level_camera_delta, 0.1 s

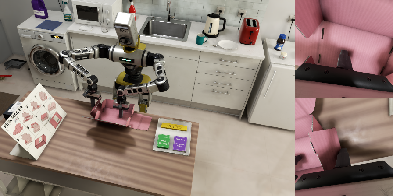R -357 1300 1409, -6 99 -14, -97 -2 25, 0. L -153 1357 1361, -5 98 -19, -97 0 25, 0. Base. Camera 1373, 2 65 76, 100 -3 0

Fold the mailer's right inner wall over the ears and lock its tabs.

R511504497500499497501 L500513499501500500501 B500500500
